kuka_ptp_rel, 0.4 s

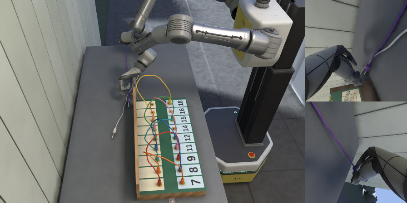R joints 101 41 -127 86 -129 67 -108, 714 -329 47, 3 -70 -71, 100 0 5, 1, tips 18 38 122, 19 63 124, 7 48 70, -11 45 62. L joints 104 21 -125 75 -115 73 -107, 711 163 48, 3 71 -70, -100 -1 -5, 11, tips 17 -32 122, 18 -70 124, 7 -47 80, -11 -43 71. Torso joints 643. Base. Camera 656 1222 1056, -5 -71 -71, -100 7 0

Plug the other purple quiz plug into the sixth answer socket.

R: GRIP(0.5)
L: PTP_REL {A1 -3.71, A2 -2.49, A3 -0.72, A4 -3.23, A5 -1.69, A6 -0.72, A7 1.49}
L: GRIP(10.9)
